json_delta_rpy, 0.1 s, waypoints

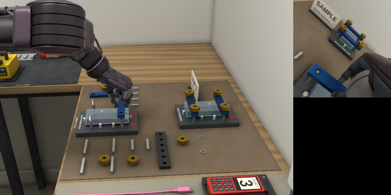R 467 -182 67, 0 0 -100, 92 -40 0, 8, tips 13 25 104, 13 53 105, 6 38 53, -9 35 47, -18 35 43. Base. Camera 190 -968 537, 36 80 -48, 91 -42 -2

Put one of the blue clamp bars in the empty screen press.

{"arm": {"position": {"x": 0.7, "y": 0.1, "z": -10.5}, "grip": 0.00, "thumb": {"thumb_x": 0.5, "thumb_y": 9.1, "thumb_z": -2.7}, "index": {"index_x": 1.4, "index_y": -9.5, "index_z": -2.8}, "middle": {"middle_x": 0.0, "middle_y": -0.5, "middle_z": 0.3}, "ring": {"ring_x": 0.3, "ring_y": -0.3, "ring_z": 0.1}, "little": {"little_x": 0.8, "little_y": -1.4, "little_z": 0.7}}, "base": {"forward": 0.0, "left": -0.1, "turn_left": 0.0}}
